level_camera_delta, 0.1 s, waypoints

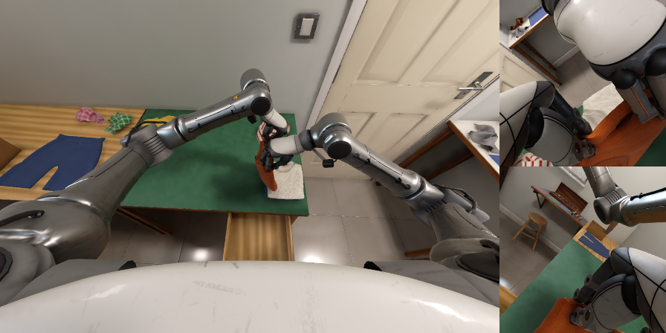R 69 492 325, -27 96 1, -96 -27 2, 0, tips 17 40 135, 26 55 136, 5 57 137, -11 52 132. L 75 492 437, -21 98 0, -98 -21 3, 0, tips 17 -41 135, 25 -56 136, 5 -55 135, -11 -52 131. Base. Head 0 56. Camera 1498, 0 83 55, 100 0 0

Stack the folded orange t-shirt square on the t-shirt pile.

R513501499500500520499t505541479i493477488m500486493r500499500 L515501499501500516500t505461479i494524488m500512493r500499500 B500500500 E501500
